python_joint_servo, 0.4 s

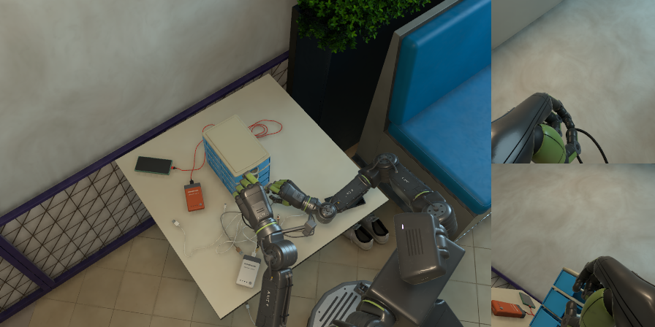R joints 61 31 -85 111 -36 -66 98, 575 -18 163, 84 23 -49, 49 7 87, 6, tips 18 32 106, 18 62 107, 6 44 74, -10 40 66, -21 39 60. L joints 129 56 -74 99 75 -48 38, 500 184 629, 77 -36 -52, -47 22 -85, 0, tips 18 -45 106, 18 -59 108, 7 -45 63, -10 -43 56, -22 -42 51. Torso joints 307. Base. Camera 83 658 1812, 33 -38 -86, -78 -63 -2
right.servo_j([1.067, 0.549, -1.484, 1.936, -0.620, -1.154, 1.703])
right.gripper.move(0.006)
right.move_thumb(0.018, 0.032, 0.106)
right.move_index(0.018, 0.062, 0.107)
right.move_middle(0.006, 0.044, 0.074)
right.move_ring(-0.010, 0.040, 0.066)
right.move_little(-0.021, 0.039, 0.060)
left.servo_j([2.258, 0.969, -1.293, 1.729, 1.305, -0.833, 0.662])
left.gripper.move(0.000)
left.move_thumb(0.018, -0.045, 0.106)
left.move_index(0.018, -0.059, 0.108)
left.move_middle(0.007, -0.045, 0.063)
left.move_ring(-0.010, -0.043, 0.056)
left.move_little(-0.022, -0.042, 0.051)
torso.move(0.307)
base.move(0.000, 0.000, 0.000)

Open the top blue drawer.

right.servo_j([1.031, 0.484, -1.504, 1.789, -0.939, -1.219, 1.821])
right.move_ring(-0.010, 0.041, 0.065)
right.move_little(-0.021, 0.039, 0.059)
left.servo_j([2.280, 0.941, -1.291, 1.655, 1.318, -0.849, 0.617])
left.move_thumb(0.019, -0.055, 0.100)
left.move_index(0.020, -0.049, 0.103)
left.move_little(-0.021, -0.042, 0.051)
